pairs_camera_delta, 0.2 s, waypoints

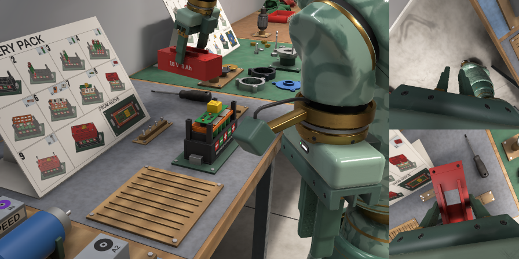R -12 -187 1083, -20 80 56, 64 -33 69, 66. L 125 110 450, 0 91 43, -19 -42 89, 21. Base. Camera 467, 0 -91 -42

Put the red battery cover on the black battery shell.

R: position x=-3 y=+17 z=-39 rotation rx=-0.2 ry=+19.4 rz=+9.0 grip=-10 | L: position x=+0 y=+0 z=+0 | base forward=+0 left=+0 turn_left=+0.0
